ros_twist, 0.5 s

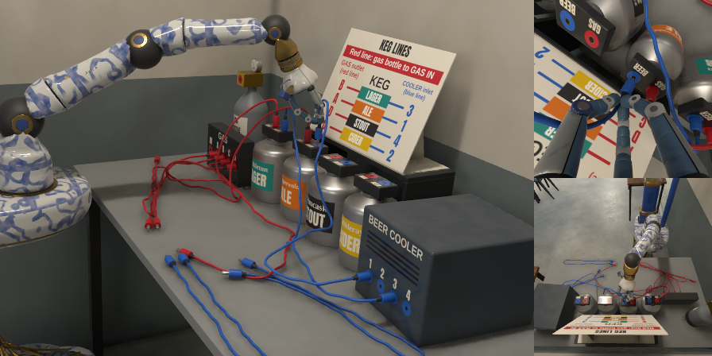R 752 -232 1040, 47 -15 -87, -2 98 -18, 2, tips 0 -13 147, 5 1 147, -7 5 146. Base. Camera -202 -1684 1478, 46 82 -33, 88 -47 6

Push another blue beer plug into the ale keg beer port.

twist: {linear: {x: 0.000, y: -0.001, z: -0.016}, angular: {x: 0.00, y: 0.00, z: 0.00}}
gripper: {position: 0.000}
thumb: {thumb_x: 0.000, thumb_y: 0.003, thumb_z: -0.001}
index: {index_x: -0.004, index_y: -0.001, index_z: -0.003}
middle: {middle_x: 0.002, middle_y: -0.001, middle_z: -0.001}
cmd_vel: {linear: {x: 0.000, y: 0.000}, angular: {z: 0.000}}
